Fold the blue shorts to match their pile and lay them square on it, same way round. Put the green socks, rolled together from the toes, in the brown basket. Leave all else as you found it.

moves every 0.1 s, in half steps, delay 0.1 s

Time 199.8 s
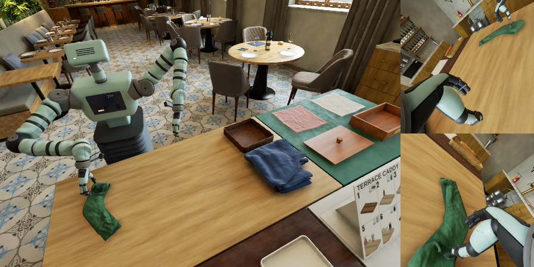C538 R350693397500600508496508400051t513508605i518571606m503571606e276637421 L452668469500600500504500600048t512491605i518430605m504430605e459573544

R497500538481498502500t500501500i500499500m500499500
R498500540478498502500t500510499i500493499m500495499
R499502538476500501500t500501500i500498500m500498500
R498502537476500501500t500505500i500496500m500498500
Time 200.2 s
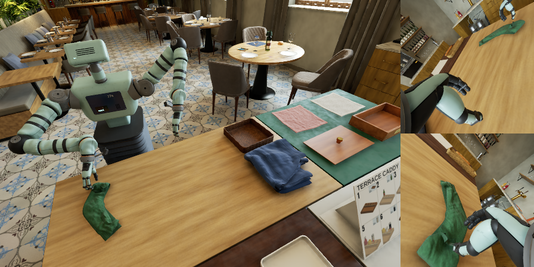C538 R349694405500600493496492400039t513515604i518566605m503568605e277640421 L452668469500600500504500600048t512491605i518430605m504430605e459573544

R497504532476498501500t501514497i500490499m500494499
R498506527476498501500t500501500i500497500m500495500
R498506520477498500500t500502500i500497500m500498500
R498508514483500501500t499493501i500503500m500499500e507536512
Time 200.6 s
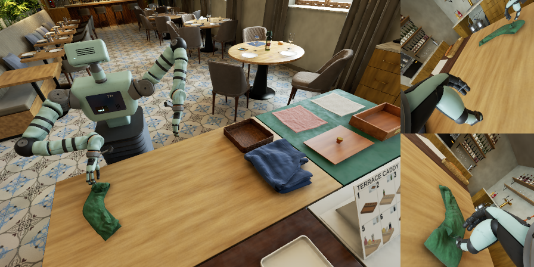C538 R349695411500596472498472404029t513521604i518560605m503563605e280646423 L452668469500600500504500600048t512491605i518430605m504430605e459573544

R497518510490500500500i500502500e501546517
R499526506493500501500e496546521
R498532504494500499500e494544522
R498534504e494540522
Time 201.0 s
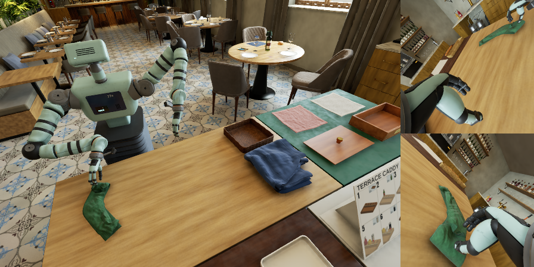C538 R350700412499594466498466406033t513517604i518562605m503562605e280654426 L452668469500600500504500600048t512491605i518430605m504430605e459573544

R498534504497500500500e496538521
R497530502496500501500e496532518
R497518502e497518512
hold
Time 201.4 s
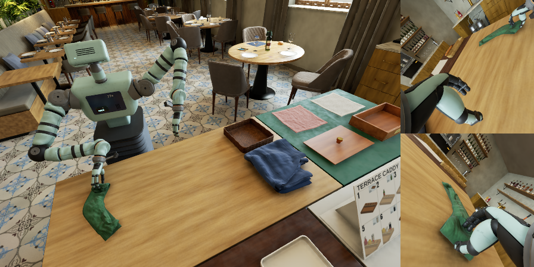C538 R349707412499593464498464407033t513516604i518562605m503562605e279662430 L452668469500600500504500600048t512491605i518430605m504430605e459573544

hold
hold
hold
R498498501
R497500500
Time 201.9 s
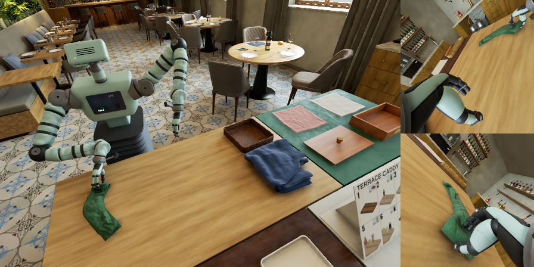C538 R349708412499593464498464407033t513516604i518562605m503562605e279663431 L452668469500600500504500600048t512491605i518430605m504430605e459573545

R497502500
hold
R500500500
R499502498
